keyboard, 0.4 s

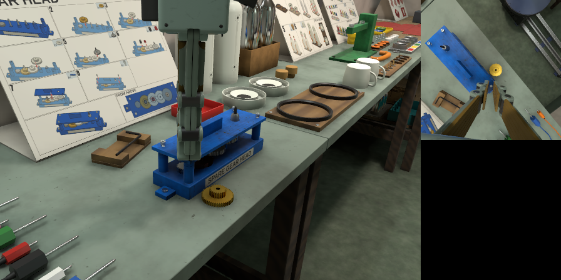R -22 239 505, 0 100 0, 10 0 -99, 14. Base. Camera 331, 2 42 91, 100 -4 0

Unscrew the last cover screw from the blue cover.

> x7
